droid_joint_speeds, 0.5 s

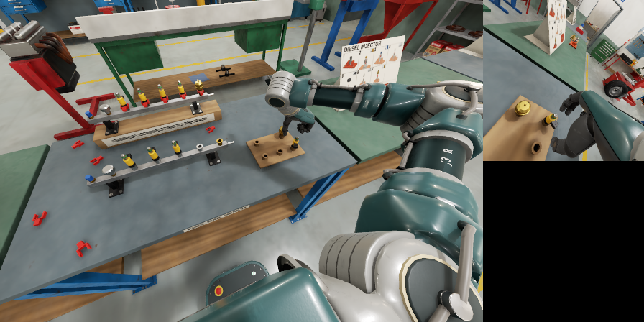R joints 101 67 -107 110 64 -108 134, 473 -388 128, 3 -2 -100, -7 -100 1, 52, tips 15 13 124, 24 80 125, 6 80 125, -10 40 66, -22 39 59. Torso joints 722. Base. Camera 121 -33 555, 55 -22 -80, -37 -93 0

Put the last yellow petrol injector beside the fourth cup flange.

[-0.07, 0.00, 0.02, -0.15, 0.09, -0.02, 0.14, 0.46, 0.000, 0.000, 0.000, 0.000, 0.000, 0.000, 0.000, 0.000, 0.000, 0.000, 0.000, 0.000, 0.000, 0.000, 0.000, 0.000, 0.000, 0.000, 0.000]
